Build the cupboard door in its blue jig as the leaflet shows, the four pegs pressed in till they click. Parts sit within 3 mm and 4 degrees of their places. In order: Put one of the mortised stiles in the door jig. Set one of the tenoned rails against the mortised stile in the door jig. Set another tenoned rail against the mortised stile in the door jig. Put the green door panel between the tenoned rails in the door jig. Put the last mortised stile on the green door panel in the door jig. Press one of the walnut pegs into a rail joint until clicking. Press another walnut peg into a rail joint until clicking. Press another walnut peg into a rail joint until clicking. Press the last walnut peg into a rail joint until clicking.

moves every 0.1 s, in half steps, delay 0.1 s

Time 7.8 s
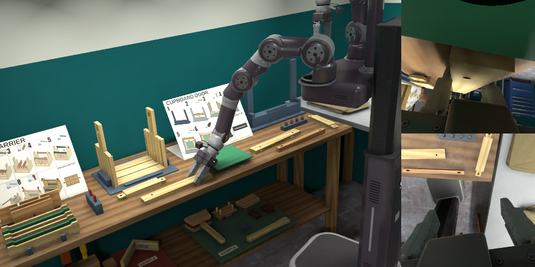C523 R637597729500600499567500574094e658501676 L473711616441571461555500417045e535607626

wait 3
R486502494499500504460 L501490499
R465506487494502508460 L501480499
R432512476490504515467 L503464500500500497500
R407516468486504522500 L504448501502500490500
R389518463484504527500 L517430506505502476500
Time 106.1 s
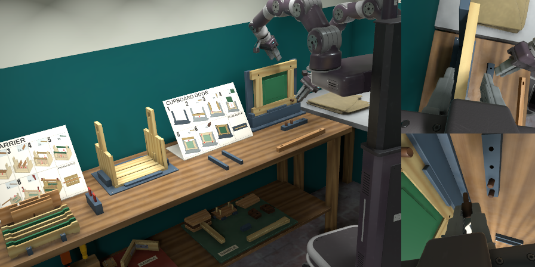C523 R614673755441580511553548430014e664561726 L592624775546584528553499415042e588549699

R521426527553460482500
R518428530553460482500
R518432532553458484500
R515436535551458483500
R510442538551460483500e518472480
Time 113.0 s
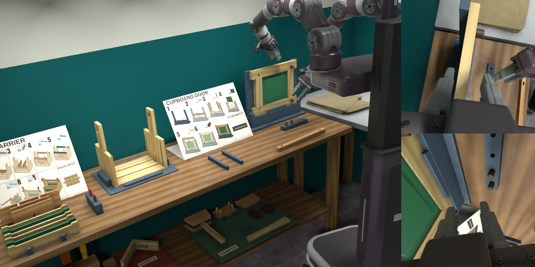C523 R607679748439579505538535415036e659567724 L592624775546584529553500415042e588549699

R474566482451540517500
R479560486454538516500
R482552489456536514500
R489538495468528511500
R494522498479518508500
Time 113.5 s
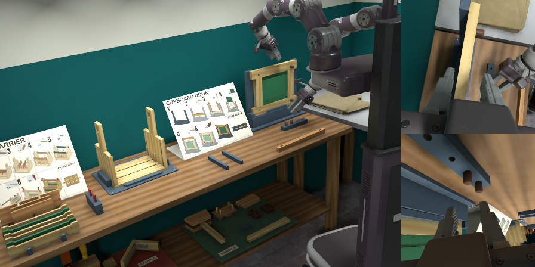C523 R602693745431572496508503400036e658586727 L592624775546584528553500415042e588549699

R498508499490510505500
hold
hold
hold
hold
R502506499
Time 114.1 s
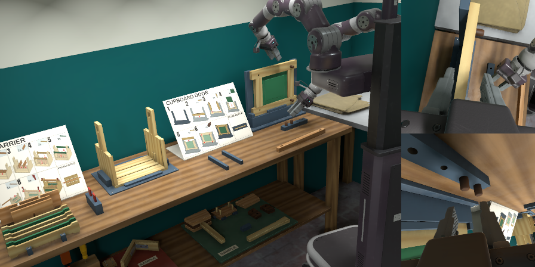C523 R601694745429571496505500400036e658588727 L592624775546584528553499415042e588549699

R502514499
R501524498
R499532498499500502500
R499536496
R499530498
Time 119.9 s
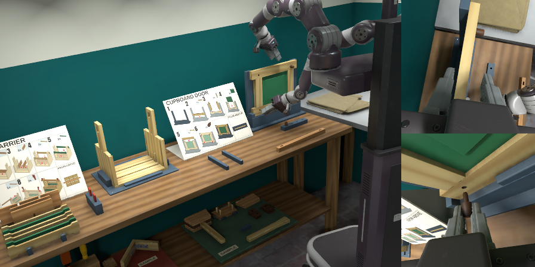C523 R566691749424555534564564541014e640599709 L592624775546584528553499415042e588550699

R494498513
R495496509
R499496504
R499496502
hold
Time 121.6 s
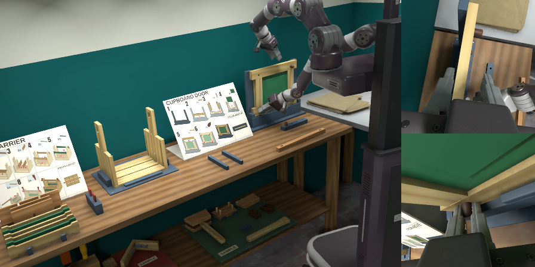C523 R563691753423555533564564542014e643605710 L592624774546584529553500415042e588550699

hold
R496498507
R502498501
hold
R500498500502502501518
hold
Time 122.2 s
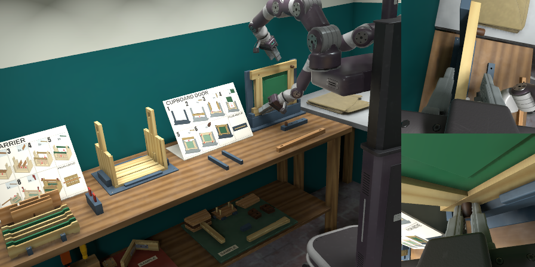C523 R563691753423555534564565541014e642604710 L592625775546584528553499415042e588550699

R500496500500500500500
hold
hold
hold
hold
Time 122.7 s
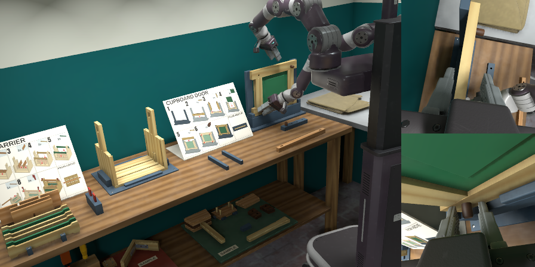C523 R563691753424555534564564541031e642603710 L592624775546584528553499415042e588550699

R505496489
R512496479
R525498465499504498500
R533494458495510494504
R535496460486520490500
R534498468477530485500
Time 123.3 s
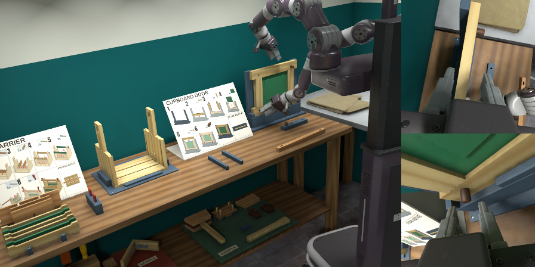C523 R568690746427558536568564536036e638594707 L592624775546584528553499415042e588550699

R538500478468540480500
R540502485464546479500
R541502489459550482500
R543500489458550486500
R543498489457550492500
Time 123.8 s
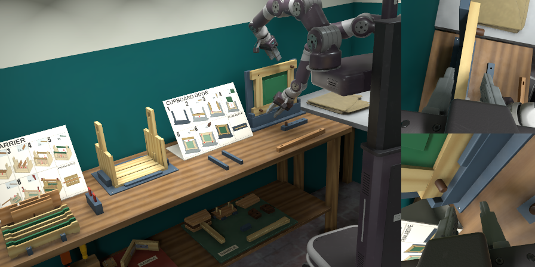C523 R578691742452579539582555488036e634582704 L592624775546584528553499415042e588550699

R542500491456550495500
R542500493456548500500
R539498495457546504500
R532498497464538508500e535502514 Le499504504
R528500496472530511500e544516505 Le499502502
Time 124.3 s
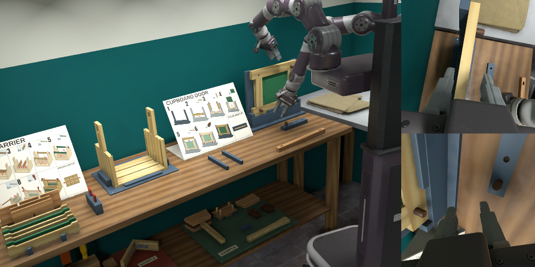C523 R587691741467592522567540437036e638578709 L592624775546584528553499415042e588550699

R526498495474526509500e545516503 Le499500502
R525502493471528513500e541516510
R524506495465534519500e547526511 Le499504502
R522506496461536526500
R518504497459536532500
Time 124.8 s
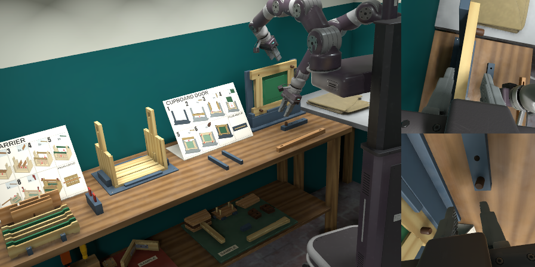C523 R592691740458591508540526412036e651584710 L592624775546584529553500415042e588549699

R511506497460534536500
R507508498464532537500
R502508499471528535500
R501506498480520525500
R501504498489512516500
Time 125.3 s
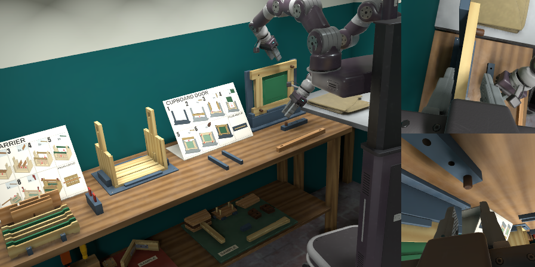C523 R594693740432573497507502400036e662596711 L592624775546584528553499415042e588549699

R501500498496504507500
hold
hold
R503500497500500500500
hold
hold
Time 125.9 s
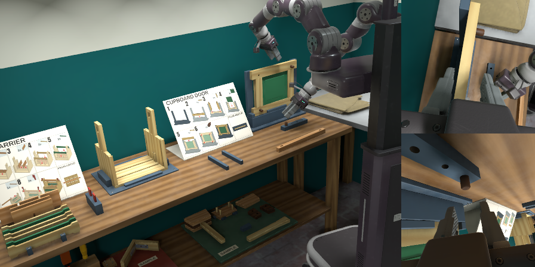C523 R593694740430571496505500400036e663598711 L592624775546584528553499415042e588549699

hold
R501506498
R501516498
R501526496499500502500
R501534496
R499536498
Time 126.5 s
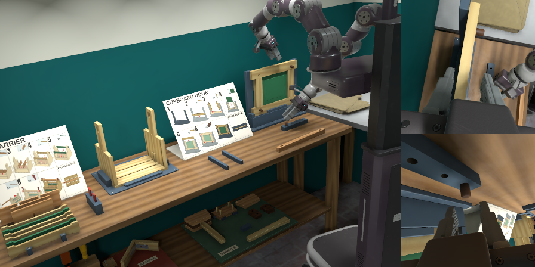C523 R593699739429570496505500400036e663603711 L592624775546584528553500415042e588549699

R497530497
R499520498
R501512498
Re493502508 Le499502502
R501500498
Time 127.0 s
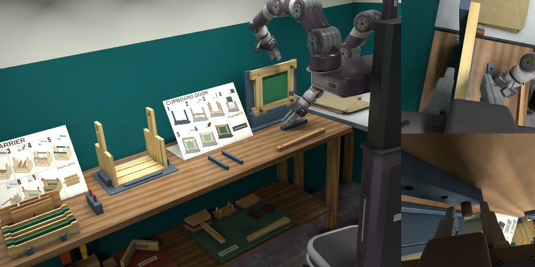C523 R592705739429570496505500400036e662609711 L592624775546584528553500415042e588549699

hold
R502498499500500500464
hold
hold
hold
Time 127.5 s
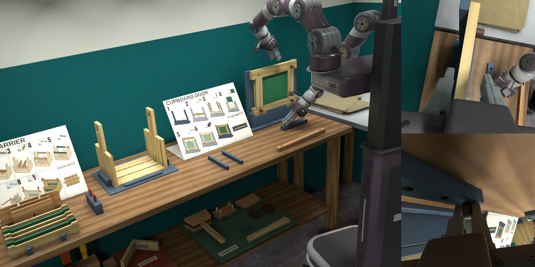C523 R592705739429570496505500400014e662608711 L592624775546584528553499415042e588549699

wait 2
R502492499
R502482499
R501468498502498499500
R501456498505496497500
R501448498516488496500
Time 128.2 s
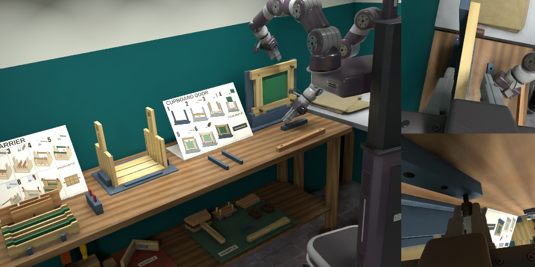C523 R592699739430571497506502400014e662602711 L592624775546584528553499415042e588549699

R501444498528478491500
R497438495537468488500
R493434494546462484500
R488430492551458483500
R484426491551458483500
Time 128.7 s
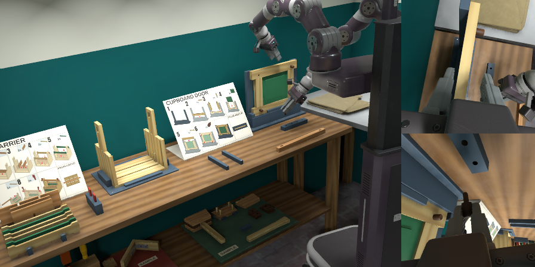C523 R591683739438578504535533412014e660585706 L592624775546584528553499415042e588549699

R481424493551458483500
R479424494553460484500
R476424495553460484500
R474426497551460483500
R469428499551458482500
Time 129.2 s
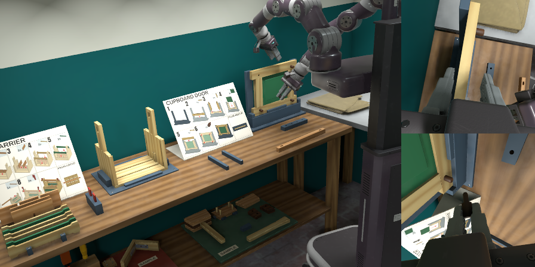C523 R585664737445581520567558454014e658568698 L592624775546584528553499415042e588549699

R468432501551460483500
R467436505553460484500
R468442509553460484500
R466450515551460483500
R467456522550460485500
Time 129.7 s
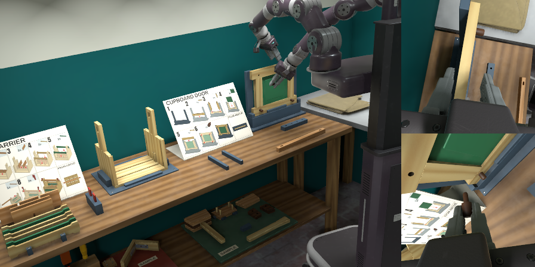C523 R576649740446576537583555510014e651557694 L592624775546584528553499415042e588549699

R469464527548462485500
R471472527546464486500
R479482523534472489500
R487490517523482494500
R497496510511492497500
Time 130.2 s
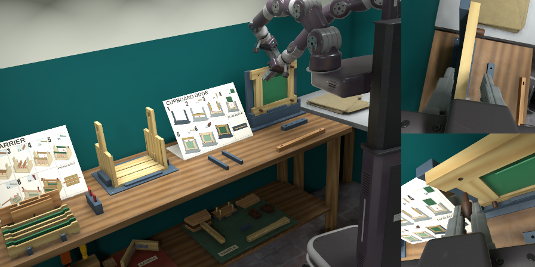C523 R569643746442567546579535550014e648557695 L592625775546584528553499415042e588549699

R501496502504498501500
hold
hold
hold
R499498502
R498498506
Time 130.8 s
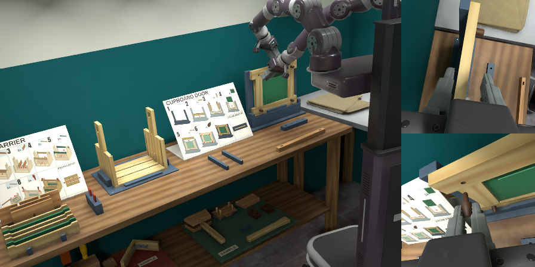C523 R569643747441566546579534551014e648558695 L592624775546584528553499415042e588549699

R497498510
R495498511
R494496513500498500500
R495498511
R497496510500500500500
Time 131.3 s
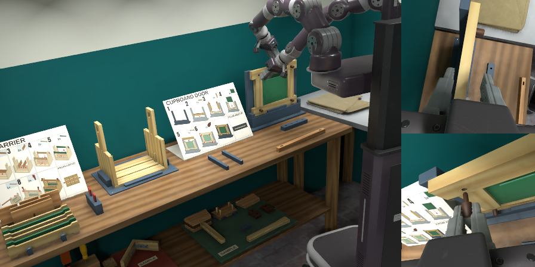C523 R567643750441567546579534552014e647559698 L592624775546584528553499415042e588549699

R501498504
R502498501
hold
hold
R502498501
R501498504
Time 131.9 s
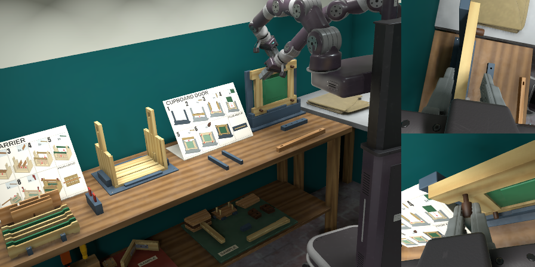C523 R566643751441567546579534551014e646559698 L592624775546584528553499415042e588549699

R498498506
R497498510
R494498513
R491498516
R494498515
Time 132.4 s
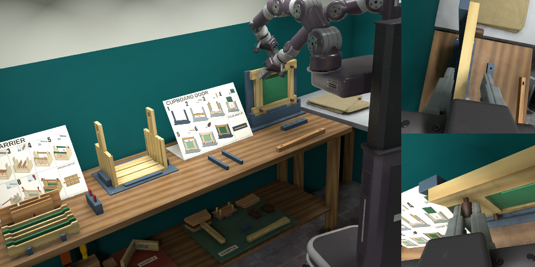C523 R565643753441567545579534551014e645559700 L592624775546584529553500415042e588550699

R491498516
R491498518
R491498516
hold
hold
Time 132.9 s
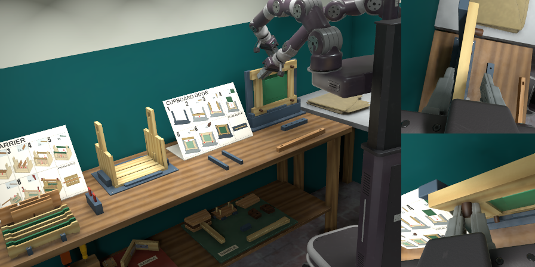C523 R564643754441567545579534551014e644560701 L592624775546584529553500415042e588550699

hold
R498498506
R502496501
R502496499
R502496499500500500518
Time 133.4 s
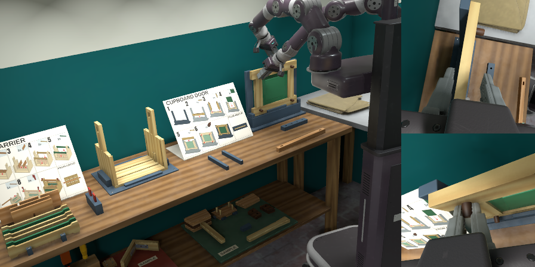C523 R564643754441567545579534551014e644559700 L592625775546584528553499415042e588550699

hold
hold
hold
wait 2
R507498490
R514496479 L501498496500500500540
